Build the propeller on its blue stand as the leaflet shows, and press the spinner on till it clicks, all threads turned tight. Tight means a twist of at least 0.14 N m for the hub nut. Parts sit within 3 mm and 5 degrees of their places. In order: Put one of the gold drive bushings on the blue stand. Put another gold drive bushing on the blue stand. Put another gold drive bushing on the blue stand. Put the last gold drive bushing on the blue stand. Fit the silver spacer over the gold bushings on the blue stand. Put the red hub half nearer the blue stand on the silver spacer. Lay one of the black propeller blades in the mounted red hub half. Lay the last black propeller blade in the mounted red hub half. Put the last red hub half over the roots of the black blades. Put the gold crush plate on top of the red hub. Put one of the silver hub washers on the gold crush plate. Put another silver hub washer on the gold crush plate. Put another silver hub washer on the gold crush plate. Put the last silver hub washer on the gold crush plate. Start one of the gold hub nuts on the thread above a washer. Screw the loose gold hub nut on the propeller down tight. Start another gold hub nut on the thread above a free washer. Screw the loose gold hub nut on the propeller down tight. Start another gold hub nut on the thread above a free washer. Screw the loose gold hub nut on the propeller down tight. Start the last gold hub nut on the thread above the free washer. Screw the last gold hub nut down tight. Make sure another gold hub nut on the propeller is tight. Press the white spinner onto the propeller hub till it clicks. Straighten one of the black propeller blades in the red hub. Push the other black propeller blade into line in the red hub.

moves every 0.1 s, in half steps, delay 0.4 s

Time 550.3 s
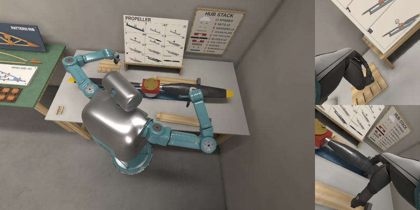C562 R565726387500600500533500594096t515478618i521615618m504617620e577712303 L419763507501600501488501401003t518466606i519442607m507455563e355704442

L583472435498482501500
L584476433500482500500e591466531
L582478431500482500500e599462524
L581478430498482501500e606466518
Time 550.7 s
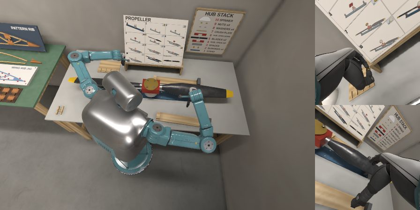C562 R565726387500600500533500594096t515478618i521615618m504617620e577713303 L437754495501600501500501400003t518466606i519442607m507455563e366699450

L581482428498484501500e610476511
L581484428500484500500e609476502
Re499498496 L579486424500484500500e611460487
L577488422498484501500e611442473
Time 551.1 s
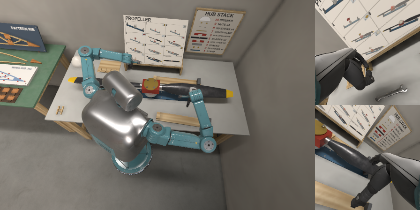C562 R565726387500600500533500594096t515478618i521615618m504617620e577712303 L455748480500600501514501401003t518466606i519442607m507455563e385692456

L577490422498484501500e608432457
L574494421500486500500e606452451
L572496420500488500500e601480453
L570500420500488500500e594496453
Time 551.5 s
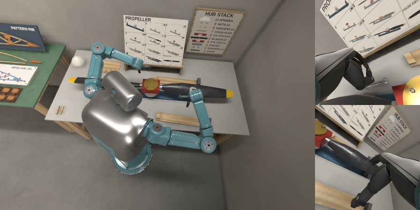C562 R565726387500600500533500594096t515478618i521615618m504617620e577712303 L472745464500600501526501403003t518466606i519442607m507455563e409686457

L568508421499490498500
L561516425499492498500
L542524446498494501500
L524528468
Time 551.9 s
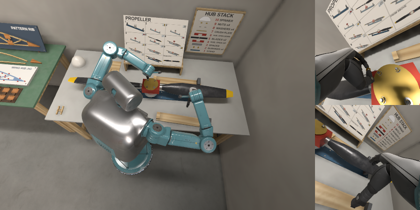C562 R565726387500600500533500594096t515478618i521615618m504617620e577713303 L489743447500600501536501407003t518466606i519442607m507455563e433676447

L511518486499498498500e514522498
L503506495
hold
hold
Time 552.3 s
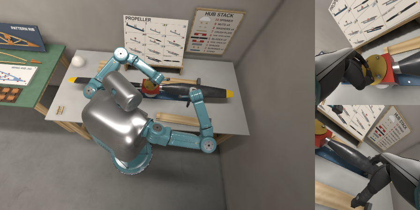C562 R566726387500600500533500594096t515478618i521615618m504617620e577712303 L501746432499600500542500409003t518466606i519442607m507455563e449679438

L499508502
Re499500498 L499518504e502520508
L501522502
L501518502
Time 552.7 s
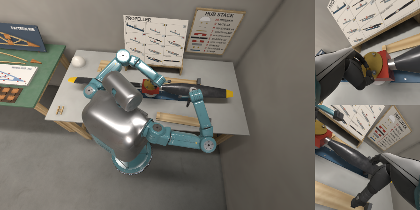C562 R565726387500600500533500594096t515478618i521615618m504617620e577713303 L503749430500600500543500410003t518466606i519442607m507455563e451682438

L501512502
L501508502
L498504501
L498502499
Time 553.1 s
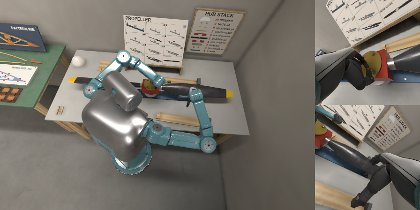C562 R565726387500600500533500594096t515478618i521615618m504617620e577713303 L502752431500600500543500410003t518466606i519442607m507455563e451685439

L499504498
L501504498e501514504
hold
L502502501
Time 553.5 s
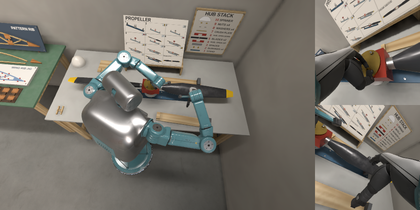C562 R565726387500600500533500594096t515478618i521615618m504617620e577713303 L503754431500600500543500410003t518466606i519442607m507455563e452686439

hold
L501502502
L499504502
L498504501
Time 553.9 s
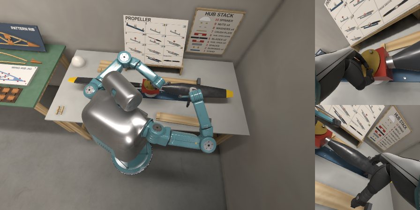C562 R565726387500600500533500594096t515478618i521615618m504617620e577713303 L502754430500600500543500410003t518466606i519442607m507455563e452688439

L500506500
L500508500
L500506500
hold
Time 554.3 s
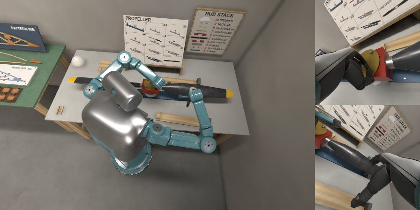C562 R565726387500600500533500594096t515478618i521615618m504617620e577713303 L502755431500600500543500410003t518466606i519442607m507455563e452688440

hold
L501504502501512502500t501492496i501508496
L501504502501526502500
L501504502500548500500
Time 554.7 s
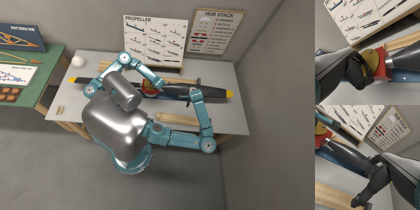C562 R565726387500600500533500594096t515478618i521615618m504617620e577713303 L502756431500600500543500410003t518466606i519442607m507455563e452688440

L501504504498568501500
L501504504498586501500e445480533
L503504503500600500500
L503504503500608500500
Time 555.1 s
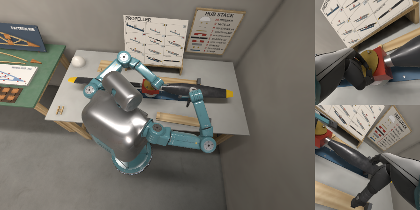C562 R565726387500600500533500594096t515478618i521615618m504617620e577713303 L503756431500600501531501405003t518466606i518442607m507455563e451688440

L502504501500610500500e413496543
L504504501500608500500
L504504499500606500500t502491496i502509496
L502502499500598500500e434504522
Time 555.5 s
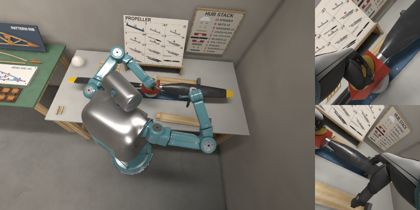C562 R565725387500600501533500594096t515478618i521615618m504617620e577713303 L503756431500600500475500403003t518466606i518442607m507455563e440684447

Re500498500 L501504498498590501500e456486507
L501504498498582501500
L501504498500574500500
L501502498500568500500
